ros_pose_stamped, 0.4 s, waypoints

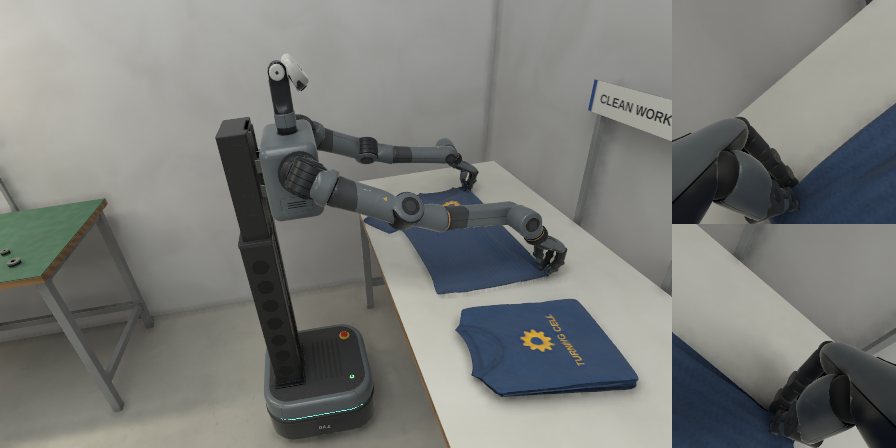R 791 -287 826, -1 0 -100, 100 3 -1, 0, tips 16 37 125, 24 51 125, 6 53 125, -13 48 121. L 785 309 826, 0 1 -100, -100 0 0, 0, tips 16 -36 125, 24 -51 125, 6 -52 127, -13 -47 121. Base. Camera 94 -1243 1655, 5 86 -51, 99 -12 -11
right_pose: {position: {x: 0.7907, y: -0.2865, z: 0.8256}, orientation: {x: -0.698, y: -0.716, z: 0.004, w: 0.002}}
right_gripper: {position: 0.0000}
right_thumb: {thumb_x: 0.0164, thumb_y: 0.0373, thumb_z: 0.1247}
right_index: {index_x: 0.0239, index_y: 0.0515, index_z: 0.1252}
right_middle: {middle_x: 0.0056, middle_y: 0.0534, middle_z: 0.1255}
right_ring: {ring_x: -0.0126, ring_y: 0.0478, ring_z: 0.1212}
left_pose: {position: {x: 0.7853, y: 0.3087, z: 0.8256}, orientation: {x: -0.709, y: 0.705, z: 0.003, w: 0.003}}
left_gripper: {position: 0.0000}
left_thumb: {thumb_x: 0.0162, thumb_y: -0.0359, thumb_z: 0.1251}
left_index: {index_x: 0.0238, index_y: -0.0515, index_z: 0.1252}
left_middle: {middle_x: 0.0056, middle_y: -0.0517, middle_z: 0.1266}
left_ring: {ring_x: -0.0126, ring_y: -0.0475, ring_z: 0.1213}
base: {forward: 0.0000, left: 0.0000, turn_left: 0.000}

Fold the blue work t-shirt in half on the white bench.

right_pose: {position: {x: 0.7908, y: -0.2870, z: 0.8251}, orientation: {x: -0.698, y: -0.716, z: 0.005, w: 0.002}}
right_gripper: {position: 0.0349}
right_thumb: {thumb_x: 0.0165, thumb_y: 0.0163, thumb_z: 0.1236}
right_index: {index_x: 0.0259, index_y: 0.0769, index_z: 0.1243}
right_middle: {middle_x: 0.0056, middle_y: 0.0788, middle_z: 0.1252}
right_ring: {ring_x: -0.0158, ring_y: 0.0792, ring_z: 0.1224}
left_pose: {position: {x: 0.7855, y: 0.3090, z: 0.8251}, orientation: {x: -0.709, y: 0.705, z: 0.003, w: 0.003}}
left_gripper: {position: 0.0326}
left_thumb: {thumb_x: 0.0163, thumb_y: -0.0160, thumb_z: 0.1239}
left_index: {index_x: 0.0259, index_y: -0.0746, index_z: 0.1252}
left_middle: {middle_x: 0.0056, middle_y: -0.0734, middle_z: 0.1253}
left_ring: {ring_x: -0.0157, ring_y: -0.0791, ring_z: 0.1225}
base: {forward: 0.0001, left: 0.0000, turn_left: 0.000}
